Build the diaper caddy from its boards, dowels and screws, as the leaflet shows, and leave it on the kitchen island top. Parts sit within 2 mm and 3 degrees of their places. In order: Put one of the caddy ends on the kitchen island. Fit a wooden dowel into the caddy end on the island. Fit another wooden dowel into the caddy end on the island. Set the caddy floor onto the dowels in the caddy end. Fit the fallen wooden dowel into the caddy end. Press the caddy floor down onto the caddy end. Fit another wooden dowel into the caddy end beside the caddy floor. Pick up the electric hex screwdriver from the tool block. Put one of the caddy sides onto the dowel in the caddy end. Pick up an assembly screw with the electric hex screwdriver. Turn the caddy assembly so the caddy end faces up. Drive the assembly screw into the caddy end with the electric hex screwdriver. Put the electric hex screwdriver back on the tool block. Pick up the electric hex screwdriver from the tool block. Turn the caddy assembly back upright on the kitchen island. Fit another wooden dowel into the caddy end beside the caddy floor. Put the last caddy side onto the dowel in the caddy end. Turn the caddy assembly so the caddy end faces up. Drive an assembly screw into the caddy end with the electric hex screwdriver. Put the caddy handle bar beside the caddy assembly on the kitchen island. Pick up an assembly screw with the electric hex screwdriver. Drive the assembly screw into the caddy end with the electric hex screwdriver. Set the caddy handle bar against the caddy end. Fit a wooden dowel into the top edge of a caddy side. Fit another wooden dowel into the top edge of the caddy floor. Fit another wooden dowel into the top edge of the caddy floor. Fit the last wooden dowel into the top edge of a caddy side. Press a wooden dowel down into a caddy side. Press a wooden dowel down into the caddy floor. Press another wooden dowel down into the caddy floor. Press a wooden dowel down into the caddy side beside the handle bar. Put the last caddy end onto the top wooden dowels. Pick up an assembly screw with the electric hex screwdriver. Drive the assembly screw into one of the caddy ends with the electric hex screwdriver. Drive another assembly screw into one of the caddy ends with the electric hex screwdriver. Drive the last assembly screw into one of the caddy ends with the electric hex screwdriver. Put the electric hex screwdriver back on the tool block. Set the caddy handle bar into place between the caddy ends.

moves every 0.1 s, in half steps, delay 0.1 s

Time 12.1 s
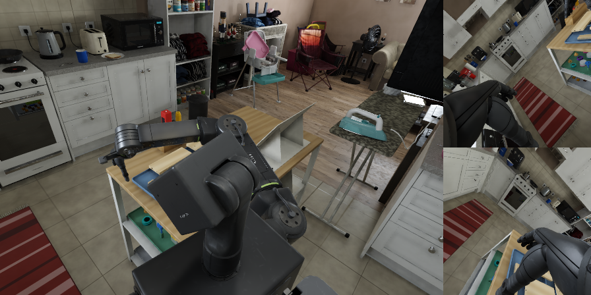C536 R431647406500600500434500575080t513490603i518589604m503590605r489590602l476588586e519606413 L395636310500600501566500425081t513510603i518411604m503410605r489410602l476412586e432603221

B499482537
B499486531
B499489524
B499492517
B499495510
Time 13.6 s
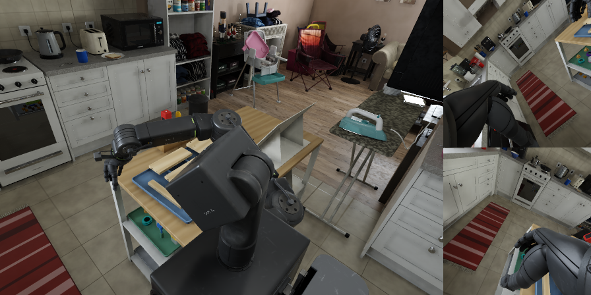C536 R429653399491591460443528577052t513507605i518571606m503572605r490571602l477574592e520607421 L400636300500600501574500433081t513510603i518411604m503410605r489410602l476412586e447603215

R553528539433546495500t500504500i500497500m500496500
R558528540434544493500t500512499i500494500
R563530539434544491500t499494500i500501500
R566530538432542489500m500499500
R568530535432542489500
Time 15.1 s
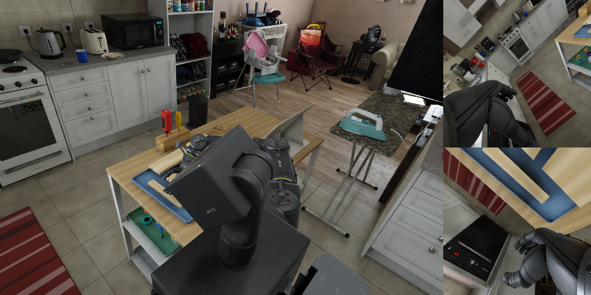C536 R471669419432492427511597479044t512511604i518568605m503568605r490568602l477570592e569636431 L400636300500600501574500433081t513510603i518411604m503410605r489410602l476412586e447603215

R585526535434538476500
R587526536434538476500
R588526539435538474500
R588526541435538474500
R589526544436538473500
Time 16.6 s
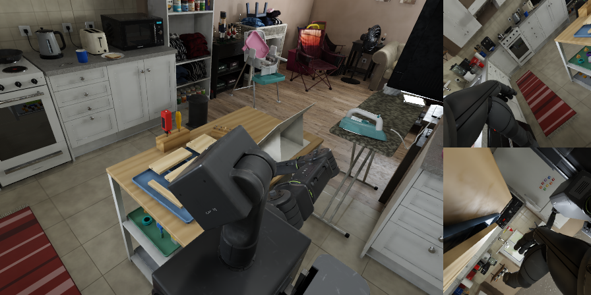C536 R526688453406512532467489406044t512511604i518567605m503568605r490568602l477570592e603632416 L401636300500600500574500433081t513510603i518411604m503410605r489410602l476412586e447603215

R571526559440550485500
R564526559439550490500
R557526559439550494500
R548524560438550498500
R540522562437550503500
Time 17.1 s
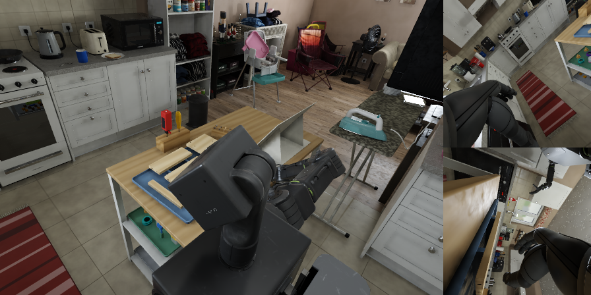C536 R540694467423538551436455438044t512511604i518567605m503568605r490568602l477570592e605631414 L401636300500600500574500433081t513510603i518411604m503410605r489410602l476412586e447603215

R532520563437550507500
R524516563436548512500
R518512566438548516500
R513506565439546521500
R519496567441546525500
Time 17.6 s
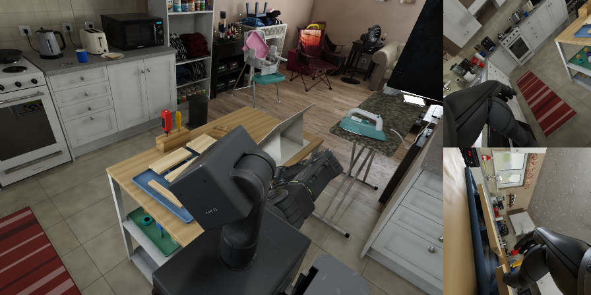C536 R546698481438558553428431490044t512511604i518567605m503568605r490568602l477570592e604634415 L401636300500600500574500433081t513510603i518411604m503410605r489410602l476412586e447603215

R526488564442544528500
R537480555449540528500
R541476543459534525500
R541476528472524519500
R534480518481516514500
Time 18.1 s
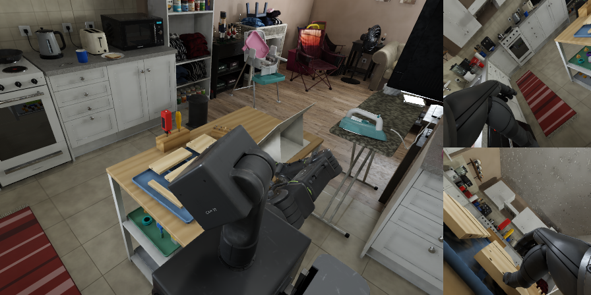C536 R554695492440564547446424535044t512511604i518567605m503568605r490568602l477570592e604633415 L401636300500600500574500433081t513510603i518411604m503410605r489410602l476412586e447603215

R523488509490510508500
R510494502
hold
hold
hold
hold
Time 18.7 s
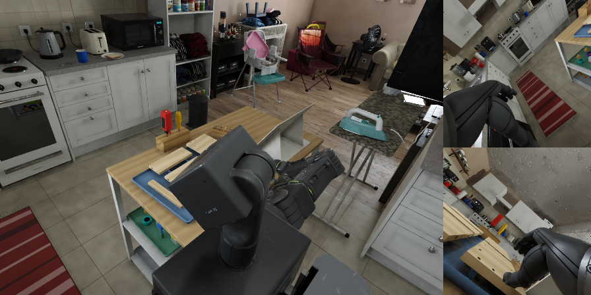C536 R557694493440564547450424540044t512511604i518567605m503568605r490568602l477570592e605632414 L401636300500600500574500433081t513510603i518411604m503410605r489410602l476412586e447603215

R499498497
R499496497
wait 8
R497508501
R493518503
R487532508503500499500
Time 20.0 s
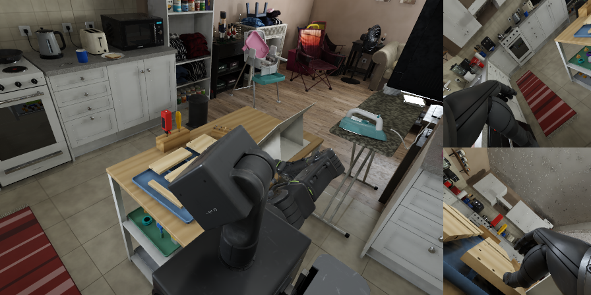C536 R556695494440564547450424540044t512511604i518567605m503568605r490568602l477570592e604633415 L401636300500600500574500433081t513510603i518411604m503410605r489410602l476412586e447603215

R485542511
R479544517
R475540519
R473530518
R476522517e467524516
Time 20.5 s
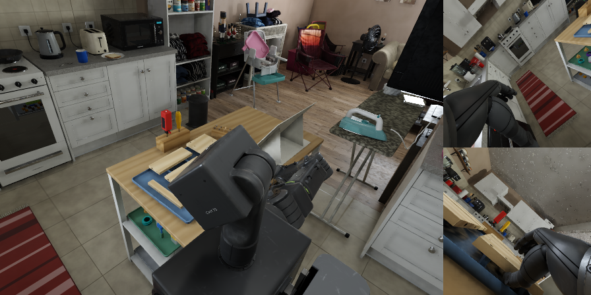C536 R552704497440564548450423539043t512512604i518567605m503568605r490568602l477570592e597641419 L401636300500600500574500433081t513510603i518411604m503410605r489410602l476412586e447603215

R481514514
R486510510t501497501
Rt501496501
Rt501496501
Rt501495500
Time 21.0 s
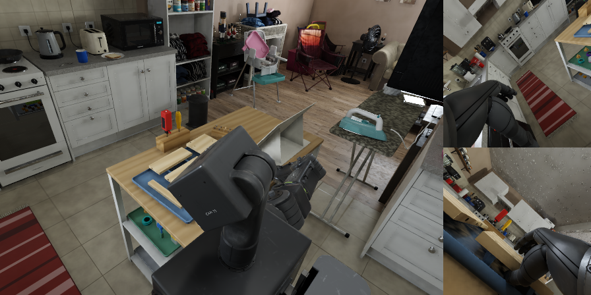C536 R549705499440564548449424540041t512513605i518567605m503568605r490568602l477570592e594643420 L401636300500600501574500433081t513510603i518411604m503410605r489410602l476412586e447603215

hold
Rt501494500
Rt501499500i500497500m500497500r500497500l500499500
Rt501500500i500495500m500495500r500495500l500496500
Rm500495500r500495500
Ri500495500m500495500r500495500l500497500
Rt500499500i500495500m500495500r500495500l500497500
Ri500495500m500495500r500495500l500497500
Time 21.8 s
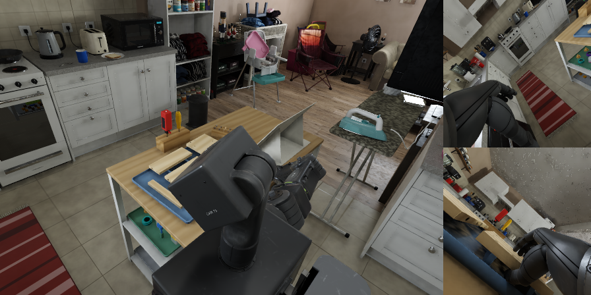C536 R549705499440565548449424540034t512515604i518562605m503562605r490563602l477566592e594643420 L401636300500600501574500433081t513510603i518411604m503410605r489410602l476412586e447603215

Ri500495500m500495500r500495500l500496500
Ri500495500m500495500r500495500l500497500
Ri500495500m500495500r500495500l500496500
Rt501509499i500496499m500498499r500495500l500494500
R499502502i500498499l500492500
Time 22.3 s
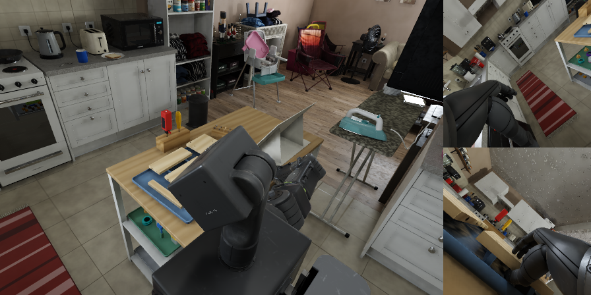C536 R549705499440564548449423539029t512515604i518556606m503557606r490555602l477561592e594643420 L401636300500600501574500433081t513510603i518411604m503410605r489410602l476412586e447603215

R499492502
R497476501i500497499m500497499r500497499
R497456501t500507499i500496499
R496442502t500509498i500494499m500496499r500496499l500499500
R492434504t500509499i500494499l500498500
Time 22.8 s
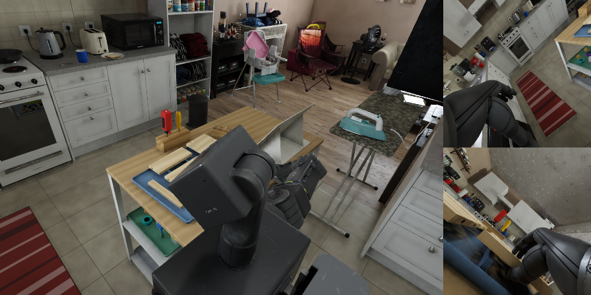C536 R548701500440564548450423539021t513521604i518555605m503555605r489553602l477554592e597640419 L401636300500600500574500433081t513510603i518411604m503410605r489410602l476412586e447603215

R488430506t500509498i500494499m500497500r500497499
R483430510t500509498i499494499m500497500r500497499l500498500
R481434514t500510497i499493498m500496499r501497499l500497500
R479438517t501511497i499492498m500496499
R475442519t501513496m500496499r500497499l500497500
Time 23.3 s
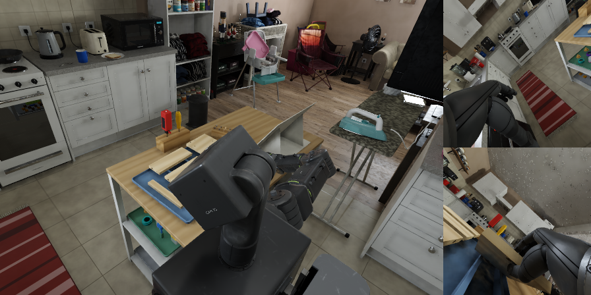C536 R545688502440564548449423540012t512526603i517550604m503551604r490550601l477550592e601634417 L401636300500600500574500433081t513510603i518411604m503410605r489410602l476412586e447603215

R472446519t501514496i500492498
R471448521t501516495i500491497m500496499r500497499l500498500
R476440517t501517495i500490497m500495499
R483432510t501518494i500488496m500494499r501497499l501497499
R492424504t501520493i500486495m501493498
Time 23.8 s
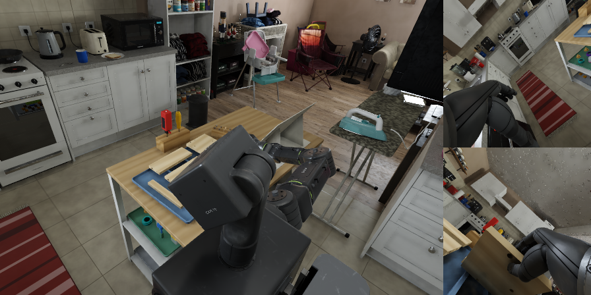C536 R539676507440564548449424540010t513527603i517550605m503549605r490549601l476548592e601632417 L401636300500600500574500433081t513510603i518411604m503410605r489410602l476412586e447603215

R498426499i499484494m501493497
R499440497t500522491i499484493
R501456498t500523490m500493496
R501472498t500524490i499484493l500499500
Rt501525489i498483492
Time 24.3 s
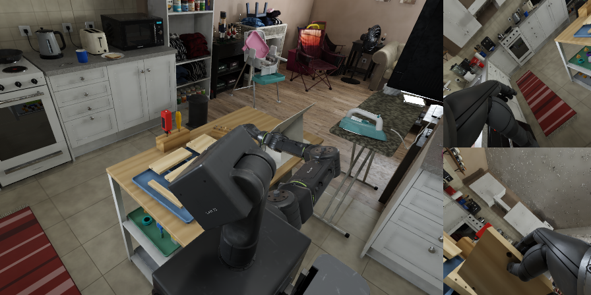C536 R539664508440564548449424540009t514527604i519549605m504548605r490548601l477547592e604629415 L401636300500600500574500433081t513510603i518411604m503410605r489410602l476412586e447603215

Rt501527488m500493496
hold
Rt501528487i498482492m501492496l501498499
Rt501529486i498481491r500498500
Rt501530485m501491495
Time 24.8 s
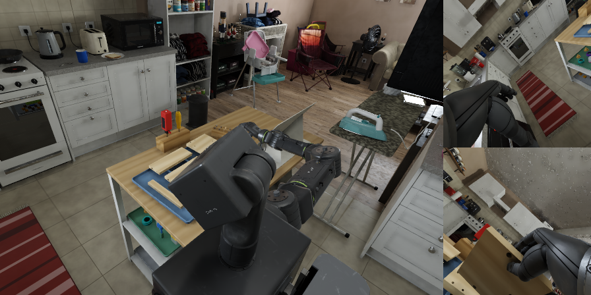C536 R539663508440564548449423540009t514527604i519549605m503548605r490548601l477547592e604629415 L401636300500600500574500433081t513510603i518411604m503410605r489410602l476412586e447603215

Rt501531485i499480490r500497499
Ri502479490m500490495
Rt502532484i503478489
Rt502533483i500477489
Rt502534481m501489494
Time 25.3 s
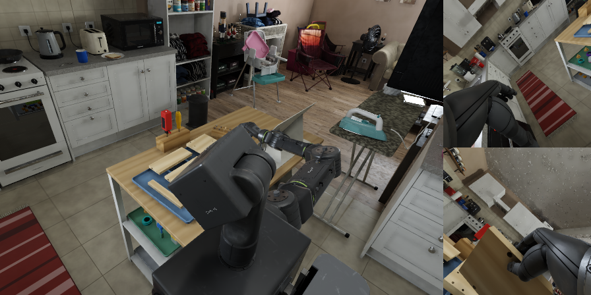C536 R539663508440564548449423540009t513527604i517549605m503548605r490547601l477546591e604629415 L401636300500600500574500433081t513510603i518411604m503410605r489410602l476412586e447603215

R498496496
R478498492502498501500t502536480i498477488
R453498487500496500500
R419498476500492500500t503537478i498476486m500488493r500497499
R397494463498488499500
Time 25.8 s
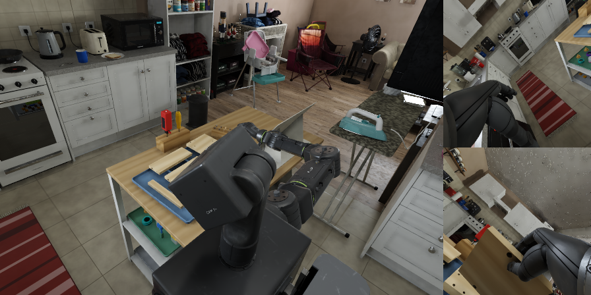C536 R534663507439564547449423539009t513527604i518549606m504548605r490547601l478546591e603630416 L401636300500600500574500433081t513510603i518411604m503410605r489410602l476412586e447603215

R386488448498486499500t503538477i498475486
R385480438499486497500t503539476i499474486m501487493l500498499
R392474428499486497500
R397470421499484497500
R403466416499484497500
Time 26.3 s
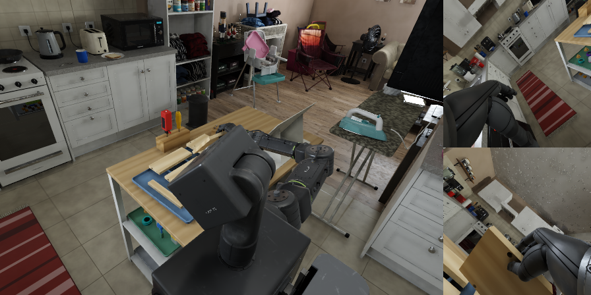C536 R510661495437566540444425535008t513528603i517550605m500547604r490546601l477545591e600631418 L401636300500600500574500433081t513510603i518411604m503410605r489410602l476412586e447603215

R407462413501486496500i499473485m504487493l500499500
R428468428501490496500
R452476447501492498500
R468484461
R472488466503494499500
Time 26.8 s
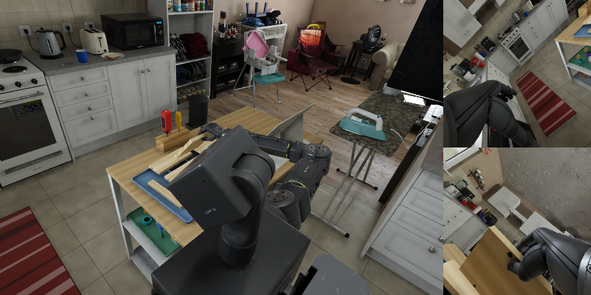C536 R494655481436568535439427530008t513528603i517550605m501547604r490546601l477545591e598631420 L400636300500600500574500433081t513510603i518411604m503410605r489410602l476412586e447603215

R472490466501494498500t502539476m504486492r500497500l500498500e493524503 Le499498502
R474488470e493534500
R477488470e492536502
R463478455503496499500m504486491r501496499e486544503
R443470431503494499500e475548507
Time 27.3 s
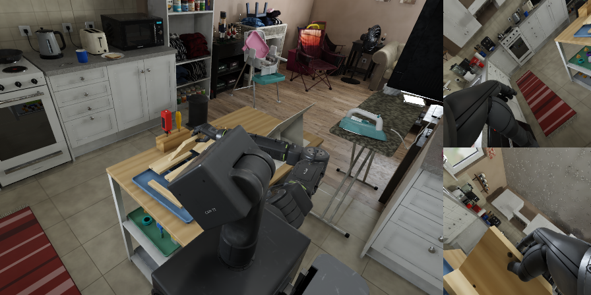C536 R487653475436569533436428528008t513527603i517549605m500547604r489546602l477545592e596637420 L401636300500600500574500433081t513510603i518411604m503410605r489410602l476412586e447603215

R428464411504490498500e460558512
R423460400503490499500m501487492r501495499e452560513
R424460396503490499500
R428460394502490501500t501540476m499488493
R431460392502490504500t501540475i498475486m496489494r500494498l501498499
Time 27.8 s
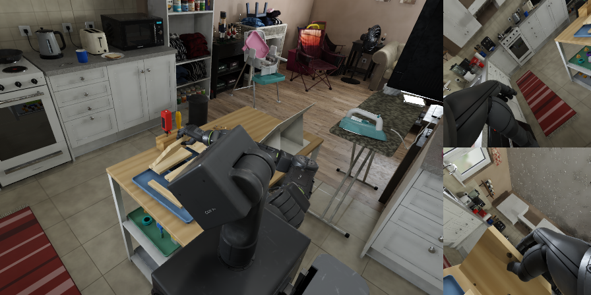C536 R472647456435570530434429523008t513526604i518548605m508547604r490546603l477545592e586650423 L400636300500600500574500433081t513510603i518411604m503410605r489410602l476412586e447603215

R435460390501488506500
R439460387500486507500m501487492l502498499
R444458384500486507500r501496498l502497499
R455456382502484508500
R467452382502484508500m497489494
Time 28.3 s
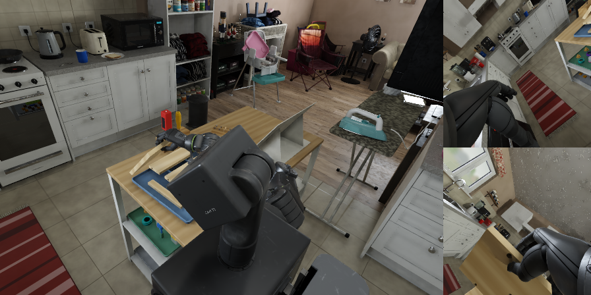C536 R458638432431568524434427517008t512526604i518548605m508547604r489546603l478545592e569660425 L400636300500600500574500433081t513510603i518411604m503410605r489410602l476412586e447603215

R489454400502486508500i498476486r501494497
R506462424
R515476457
R512486479501498503500m500488493
hold
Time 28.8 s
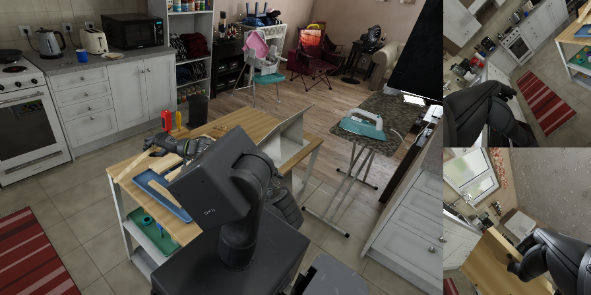C536 R456631415427565520436424512008t512526604i517548605m504547604r489545603l477545591e562661425 L400636300500600500574500433081t513510603i518411604m503410605r489410602l476412586e447603215

hold
hold
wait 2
R506498499
Rm504488493r501495498l501498499
R506498499
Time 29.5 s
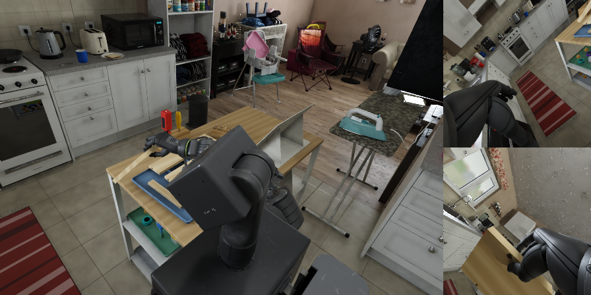C536 R456630414426565520436424512008t512526604i517548605m501546603r489545602l477544591e563661425 L400636300500600501574500433081t513510603i518411604m503410605r489410602l476412586e447603215

hold
hold
hold
B500502495
B501506488
B502510480
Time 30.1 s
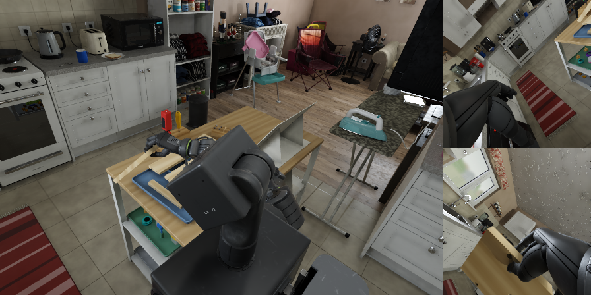C536 R458630415426564521437424513008t512526604i517548605m501546603r489545602l477544591e564661424 L400636301500600500573500432081t513510603i518411604m503410605r489410602l476412586e445603216

B502513474
B503516467
B504520460
B504523453
B505526447
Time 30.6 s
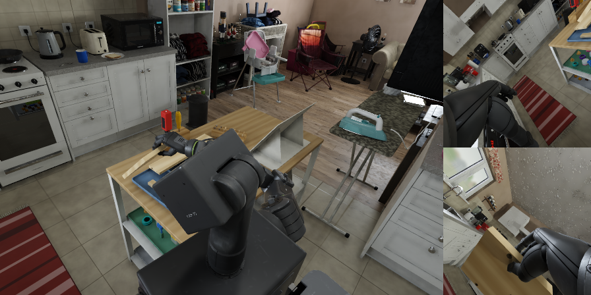C536 R465630419430564530439424521008t512526604i517548605m501546603r489545602l477544591e572661413 L393636313500600500564500423081t513510603i518411604m503410605r489410602l476412586e427603222

Rt501540476m504487493l500498499 B506528441
B507531436
B507533431
B508535427
B508537423
